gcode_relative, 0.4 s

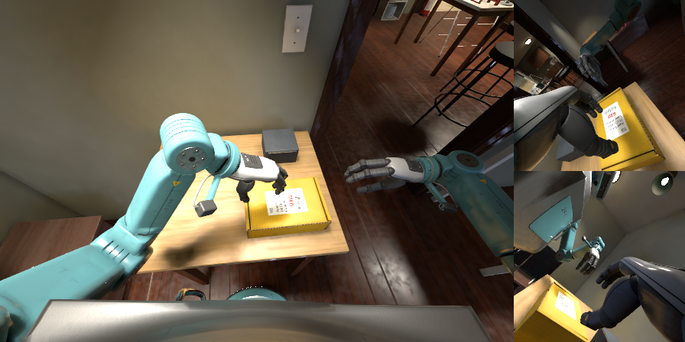R 397 -247 951, 0 76 -65, 0 65 76, 60, tips 15 9 124, 21 84 125, 4 85 125. L 356 -7 971, 2 -5 -100, -33 94 -5, 60, tips 15 -10 125, 21 -84 125, 4 -85 125. Base. Camera 134 1 1370, 58 1 -81, 1 -100 0

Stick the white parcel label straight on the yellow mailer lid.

M2
